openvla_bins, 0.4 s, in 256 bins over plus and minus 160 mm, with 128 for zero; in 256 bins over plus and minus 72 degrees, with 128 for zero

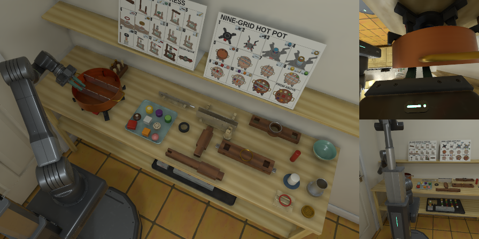R -521 -173 1504, 76 61 25, 45 -75 48, 15. Base. Camera 1336, 0 -53 -85

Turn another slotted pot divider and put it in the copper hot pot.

143 110 95 128 128 128 41 128 128 128
